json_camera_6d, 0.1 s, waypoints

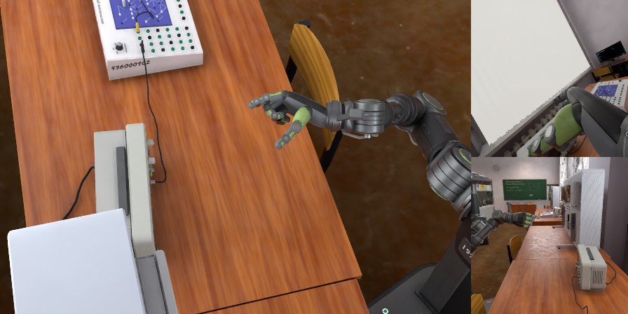R 63 -69 1510, -82 56 -13, -58 -78 25, 61, tips 16 -2 113, 17 100 109, 6 50 71, -12 46 64, -26 44 58. Camera 1575, 4 -54 -84
{"arm": {"position": [0.063, -0.069, 1.510], "rotation": [-0.035, -0.277, -0.960, -0.575, -0.780, 0.246], "gripper": 0.061, "thumb": [0.016, -0.002, 0.113], "index": [0.017, 0.100, 0.109], "middle": [0.006, 0.050, 0.071], "ring": [-0.012, 0.046, 0.064], "little": [-0.026, 0.044, 0.058]}}

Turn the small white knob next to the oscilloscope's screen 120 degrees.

{"arm": {"position": [0.062, -0.048, 1.543], "rotation": [-0.035, -0.275, -0.961, -0.575, -0.781, 0.244], "gripper": 0.062, "thumb": [0.016, -0.002, 0.113], "index": [0.018, 0.100, 0.109], "middle": [0.006, 0.050, 0.072], "ring": [-0.012, 0.046, 0.065], "little": [-0.026, 0.044, 0.058]}}
